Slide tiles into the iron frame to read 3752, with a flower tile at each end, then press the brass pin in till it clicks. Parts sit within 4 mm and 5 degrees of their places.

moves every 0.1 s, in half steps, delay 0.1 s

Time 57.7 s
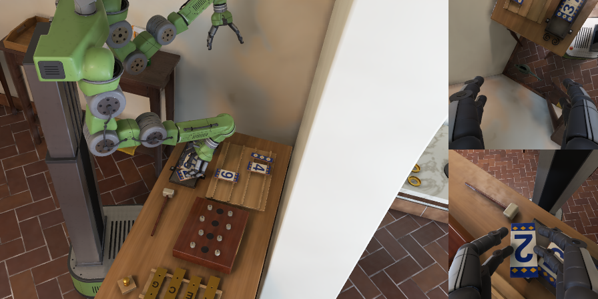C546 R485833541445581480465500594048t518468646i518532647m482526647r482474646e452763524 L519764677521597485404517480126t518574647i518426647m482426647r482574647e450732640

R469508479498554501500
R475514482501550502500e474516472
R482520485501548502500e476514475
R486522488500544500500e476514479
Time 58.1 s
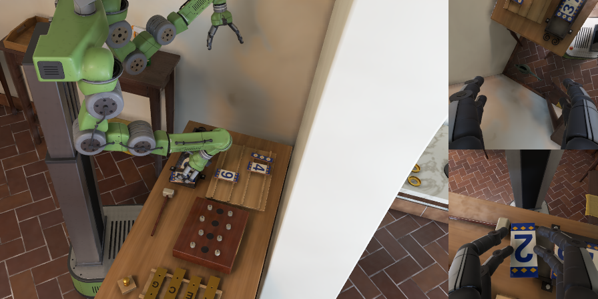C546 R480835538441581503504499600048t518468646i518532647m482526647r482474646e445766516 L518764677521597485404518480126t518574647i518426647m482426647r482574647e450732640

R490520492498536501500e480514486
R494516494500524500500e488508491
R495508496500512500500
hold
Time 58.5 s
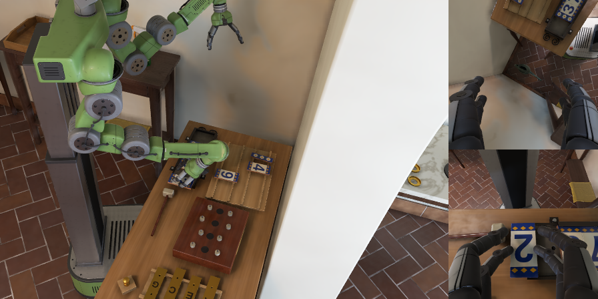C546 R478839537443581516526500596048t518468646i518532647m482526647r482474646e441769512 L518764677521597485404518480126t518574647i518426647m482426647r482574647e450733640

hold
R501508506500502500500
R505518513
R509518523497502499500
